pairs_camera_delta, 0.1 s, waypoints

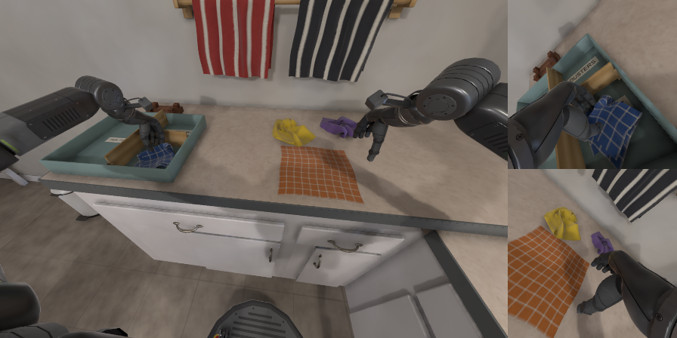R 318 -70 487, 1 68 73, 7 -73 68, 85, tips 15 -3 125, 22 96 126, 4 97 126, -13 97 122, -27 97 106. L -361 -90 622, -1 82 57, -13 57 -81, 40, tips 15 -20 124, 21 -73 125, 4 -77 125, -13 -73 122, -28 -76 110. Base. Head 8 42. Camera 428, 0 -72 -69

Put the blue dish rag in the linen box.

R: position x=+0 y=+0 z=+0 rotation rx=+0.1 ry=+0.0 rz=-0.1 grip=-1 thumb thumb_x=+0 thumb_y=+0 thumb_z=+0 index index_x=+0 index_y=+0 index_z=+0 middle middle_x=+0 middle_y=+0 middle_z=+0 ring ring_x=+0 ring_y=+0 ring_z=+0 little little_x=+0 little_y=+0 little_z=+0 | L: position x=+0 y=-22 z=-21 rotation rx=-1.5 ry=-0.2 rz=+0.1 grip=+11 thumb thumb_x=+0 thumb_y=+5 thumb_z=+0 index index_x=+0 index_y=-5 index_z=+0 middle middle_x=+0 middle_y=-11 middle_z=+0 ring ring_x=+0 ring_y=-5 ring_z=+0 little little_x=+0 little_y=-5 little_z=+0 | base forward=+0 left=+0 turn_left=+0.0 | head pan=+0.4 tilt=-0.1
